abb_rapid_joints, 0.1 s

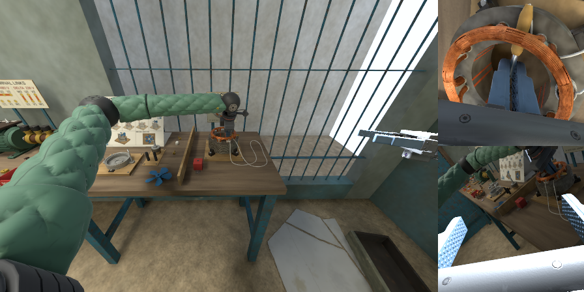R joints 27 39 7 126 -66 71 -9, 603 -255 303, 20 98 -7, 93 -21 -29, 110. L joints 98 43 -95 102 -102 86 -12, 837 210 107, 29 10 -95, -90 -31 -30, 5. Torso joints 511. Camera 136 37 492, 80 26 -54, 31 -95 1
T_ROB_R: MoveAbsJ [27.4,39.3,7.4,125.8,-65.8,71.1,-8.6], vmax, fine, tool0;
T_ROB_R: g_MoveTo 110.0;
T_ROB_L: MoveAbsJ [97.6,43.5,-95.1,102.3,-102.2,85.8,-11.9], vmax, fine, tool0;
T_ROB_L: g_MoveTo 5.0;
Set_torso [510.7];

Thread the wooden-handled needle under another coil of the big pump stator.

T_ROB_L: MoveAbsJ [97.4,42.6,-95.1,102.0,-102.5,85.7,-11.4], vmax, fine, tool0;
T_ROB_L: g_MoveTo 0.0;
